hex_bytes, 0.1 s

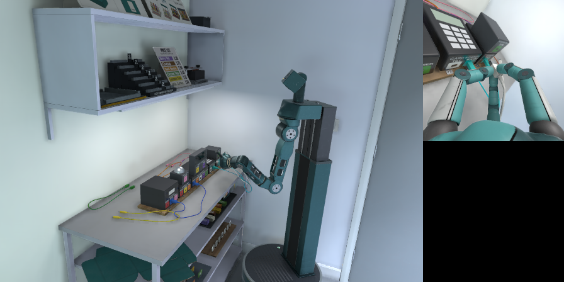R 98 707 1876, -17 21 96, 95 -22 22, 8, tips 0 -8 150, 13 8 153, -11 6 152. Base. Camera 1671, 1 30 95, 100 -4 0

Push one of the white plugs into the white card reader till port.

800800800800800800FF48008008008008008008008008008008007D9
